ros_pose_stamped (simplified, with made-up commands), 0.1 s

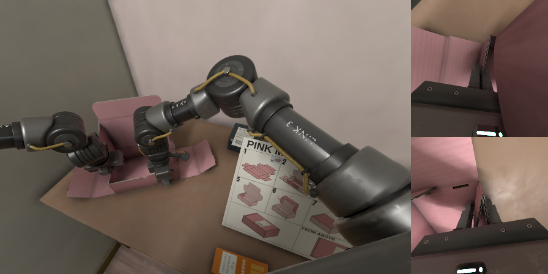R 492 55 15, 2 0 -100, -100 -7 -2, 30. L 573 244 32, 38 1 -93, 3 -100 0, 3. Base. Camera 123 -17 593, 68 -15 -71, -22 -98 0
right_pose: {position: {x: 0.4923, y: 0.0554, z: 0.0147}, orientation: {x: -0.731, y: 0.682, z: -0.004, w: 0.007}}
right_gripper: {position: 0.0300}
left_pose: {position: {x: 0.5731, y: 0.2435, z: 0.0316}, orientation: {x: -0.981, y: -0.016, z: -0.193, w: 0.003}}
left_gripper: {position: 0.0027}
base: {forward: 0.0000, left: 0.0000, turn_left: 0.000}

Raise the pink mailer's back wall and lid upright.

right_pose: {position: {x: 0.5147, y: 0.0353, z: -0.0004}, orientation: {x: -0.780, y: 0.626, z: 0.001, w: -0.001}}
right_gripper: {position: 0.0308}
left_pose: {position: {x: 0.5631, y: 0.2372, z: 0.0246}, orientation: {x: -0.980, y: -0.089, z: -0.179, w: 0.016}}
left_gripper: {position: 0.0001}
